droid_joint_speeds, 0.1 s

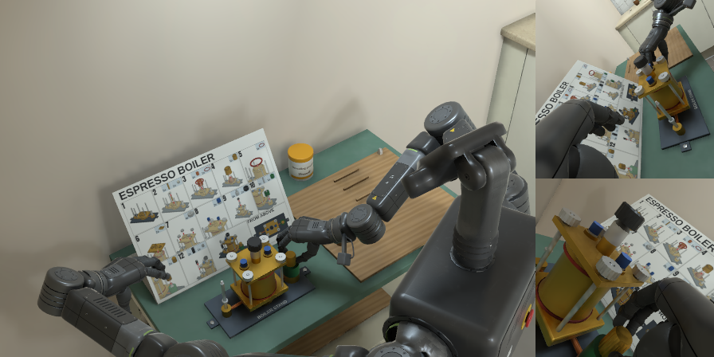R joints 76 55 -112 125 -8 -55 98, 454 -146 89, 38 12 -92, 88 26 40, 23, tips 14 27 124, 24 65 125, 6 64 125, -10 41 58, -21 41 52. L joints 78 22 -45 31 104 -98 -88, 596 194 209, -3 -28 -96, 10 95 -28, 96, tips 15 12 123, 21 -106 124, 4 -106 125, -13 -107 122, -28 -104 102. Torso joints 291. Base. Camera -147 727 1281, 45 -60 -66, -83 -56 -6

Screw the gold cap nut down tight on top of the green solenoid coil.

[-0.42, -0.84, 0.49, -0.13, 0.46, -2.06, 0.47, 0.92, 0.000, 0.000, 0.000, 0.000, 0.000, 0.000, 0.000, 0.000, 0.000, -0.005, 0.015, -0.011, 0.000, 0.000, 0.000, 0.00, 0.00, 0.00, 0.01, 0.00, 0.00, 0.00, 0.00, 0.000, 0.000, 0.000, 0.000, 0.000, 0.000, 0.000, 0.000, 0.000, 0.000, 0.000, 0.000, 0.000, 0.000, 0.000, 0.000, 0.000, 0.000, 0.00]
